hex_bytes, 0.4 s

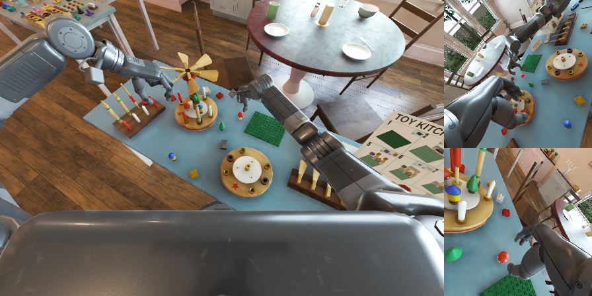R 102 599 557, 1 100 -1, -24 1 97, 51, tips 15 14 124, 24 80 125, 6 80 125, -10 40 66, -21 39 60. L -201 372 374, 1 100 0, -90 0 -43, 38, tips 15 -20 124, 24 -74 126, 6 -73 125, -10 -40 66, -21 -39 59. Base. Head 0 62. Camera 704, 0 89 46, 100 0 0

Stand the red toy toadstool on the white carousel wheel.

80E80D9717F87FD8317868008008008008008008008008008008008008008008008008008008008008009B4800800800800800800800800800800800800800800800800800800800800
